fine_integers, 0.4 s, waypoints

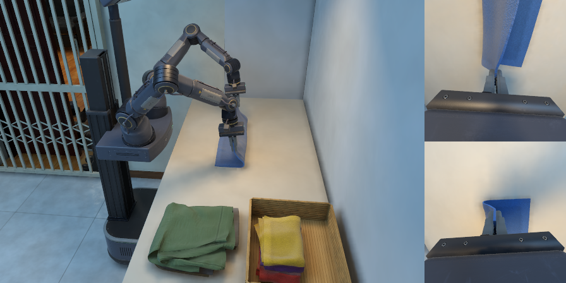R 528 -208 100, 15 -7 -99, -99 0 -15, 3. L 521 214 119, 15 0 -99, -99 0 -15, 3. Base. Camera 592 -1581 973, -10 85 -52, 99 11 -1
52840,-20787,9993,-21671,21831,-2399,312,52117,21430,11939,-21382,21473,-1573,293,0,0,0

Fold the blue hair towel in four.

50663,-20830,7805,-21433,21638,-2463,43,49682,21451,9356,-21276,21399,-1771,3,1,-8,1
